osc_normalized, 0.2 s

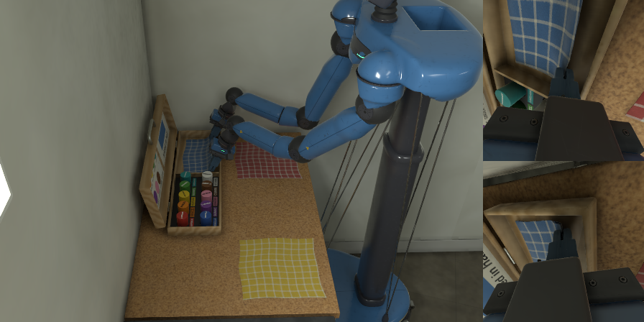R 575 -391 857, 44 0 -90, -90 0 -44, 2. L 574 -172 857, 44 0 -90, -90 0 -44, 2. Base. Camera 513 1513 2154, -3 -80 -60, -100 3 1

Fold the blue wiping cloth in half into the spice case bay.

[0.002, -0.001, 0.005, 0.000, 0.000, 0.000, 0.68, 0.008, 0.000, 0.003, 0.000, 0.000, 0.000, 0.68, 0.000, 0.000, 0.000]
